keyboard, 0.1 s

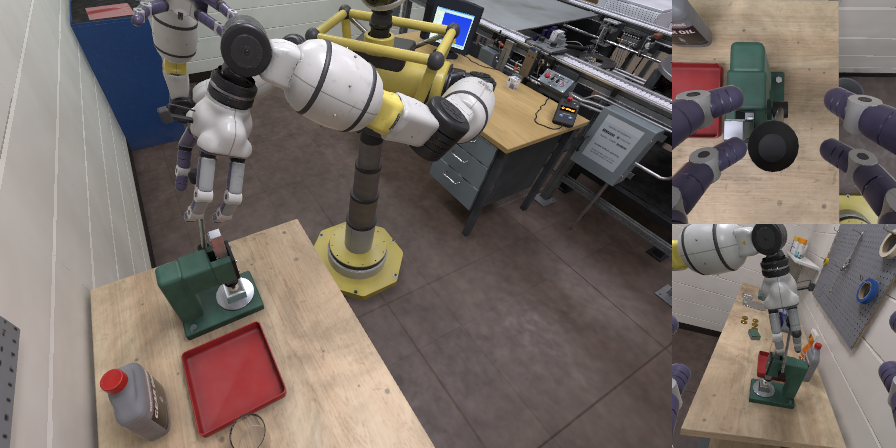R -378 318 1003, 36 7 -93, -87 -33 -37, 202, tips 29 -117 235, 29 116 235, -29 116 235, -29 -116 235. L -285 536 556, -41 89 -22, -46 0 89, 77, tips 29 51 234, 29 -52 235, -29 -53 235, -29 52 235. Camera 882, 2 74 67, 100 -3 0

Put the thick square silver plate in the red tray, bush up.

L> d14 f3 w7 j1 z2
